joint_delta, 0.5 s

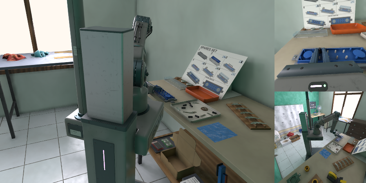R joints -11 60 10 128 -122 85 2, 537 -23 24, 71 -65 -28, -67 -74 0, 13. Torso joints 504. Base. Camera -671 -270 533, 87 29 -40, 33 -95 2

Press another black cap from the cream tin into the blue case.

R508437518515557464459500 B500500500
